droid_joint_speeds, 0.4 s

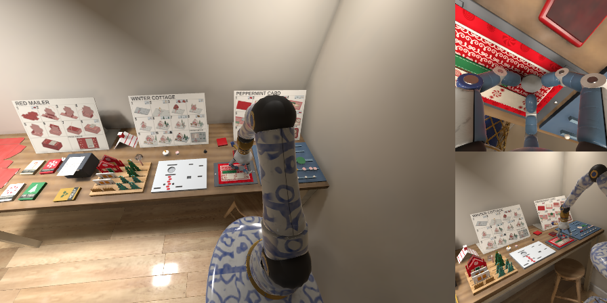R joints -6 37 -4 109 5 34 89, 504 26 14, 1 1 -100, -1 -100 -1, 34, tips 0 -25 133, 21 12 132, -21 13 132. Torso joints 505. Base. Head -5 49. Camera 18 144 726, 65 -6 -76, -9 -100 0

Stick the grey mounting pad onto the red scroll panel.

[0.00, -0.01, 0.00, -0.01, 0.00, 0.02, 0.00, 0.89, 0.000, 0.021, -0.007, -0.020, -0.013, -0.008, 0.018, -0.012, -0.008, 0.000, 0.000, 0.000, 0.000, 0.00, 0.00]
